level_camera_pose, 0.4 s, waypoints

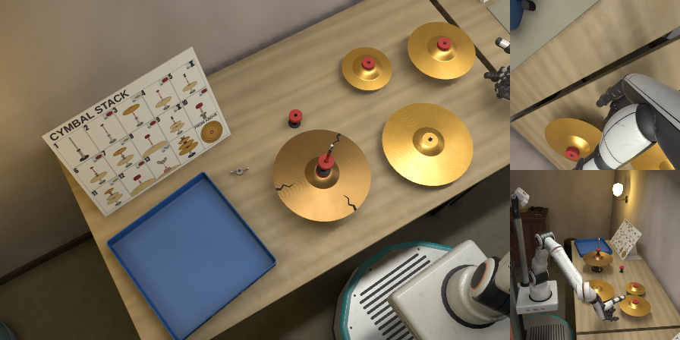R 681 1220 789, -75 21 62, 18 98 -11, 88, tips 21 -8 177, 23 142 178, 8 61 123, -15 56 119, -30 58 121. Camera 1335, 0 94 35, 100 0 0
R670805447425521562518598489088t500500500i500500500m500500500r500500500l500500500

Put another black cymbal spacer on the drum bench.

R670805447425521562518598489098t500493498i499507498m500501484r502501477l501497466
